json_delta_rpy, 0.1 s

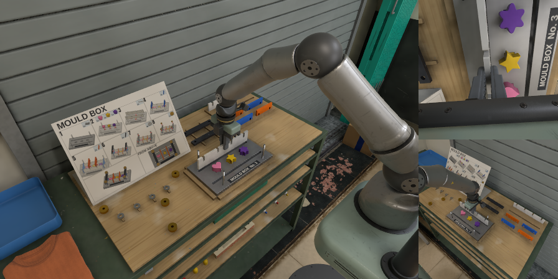R 575 138 88, 1 1 -100, -100 -1 -1, 7. Camera -15 710 807, 59 -49 -64, -65 -76 0

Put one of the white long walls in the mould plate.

{"arm": {"position": {"x": 0.3, "y": 0.4, "z": -2.0}, "grip": 0.00}}
